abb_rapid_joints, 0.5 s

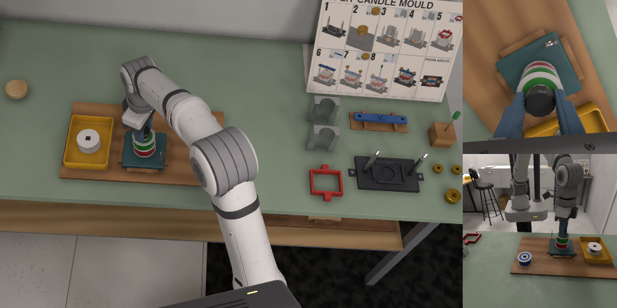R joints -22 32 88 0 60 -36, 601 226 912, 0 0 -100, -85 53 0, 33. Torso joints 399. Camera -159 242 2084, 49 -17 -85, -15 -98 11
MoveAbsJ [-21.7,32.1,88.0,0.5,59.9,-36.5], vmax, fine, tool0;
g_MoveTo 32.9;
Set_torso [399.4];

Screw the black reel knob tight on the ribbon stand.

MoveAbsJ [-21.6,31.7,88.5,0.6,59.2,28.7], vmax, fine, tool0;
g_MoveTo 0.0;
